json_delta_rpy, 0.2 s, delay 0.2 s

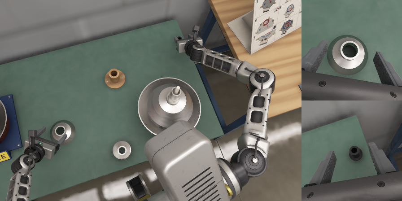R 653 -395 812, 74 -21 -65, -28 -96 -1, 60. L 509 325 816, 47 -52 -71, -74 -67 0, 85. Base. Camera 167 120 1937, 24 -19 -95, -48 -87 5

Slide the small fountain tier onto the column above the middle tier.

{"left": {"position": {"x": 0.4, "y": -0.9, "z": -1.8}}}
